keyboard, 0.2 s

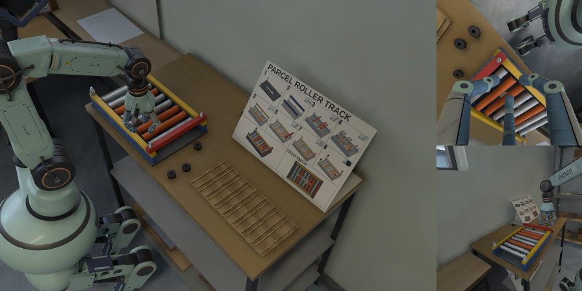R -240 970 946, -4 100 0, -85 -3 52, 39, tips 0 -27 146, 24 14 146, -24 14 146. Base. Camera 1108, 0 75 66, 100 0 0

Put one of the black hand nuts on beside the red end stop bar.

> d37 f17 s39 e7 l1
